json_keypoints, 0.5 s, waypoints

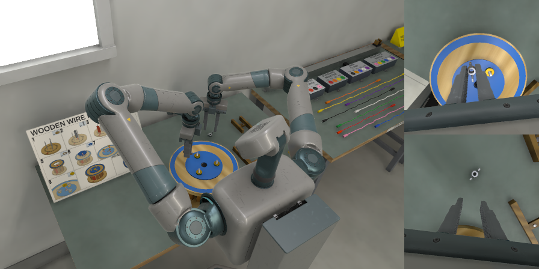R 611 -225 961, -2 1 -100, -67 -75 1, 39. L 446 9 1064, 1 0 -100, 70 -72 1, 17. Base. Camera -363 559 2115, 57 -43 -69, -54 -84 8
{"right": {"points": [612.8, -225.5, 1081.3, 630.6, -202.9, 961.2, 591.3, -246.7, 961.5]}, "left": {"points": [444.9, 9.7, 1183.7, 458.8, -4.1, 1063.9, 432.6, 22.7, 1063.6]}, "base": [0.0, 0.0, 0.000]}

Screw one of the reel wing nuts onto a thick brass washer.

{"right": {"points": [653.7, -264.7, 1006.6, 676.6, -246.0, 886.6, 631.2, -283.3, 886.5]}, "left": {"points": [373.5, -6.0, 1165.4, 382.6, -16.3, 1045.4, 363.7, 4.0, 1045.4]}, "base": [-0.1, 0.0, 0.000]}
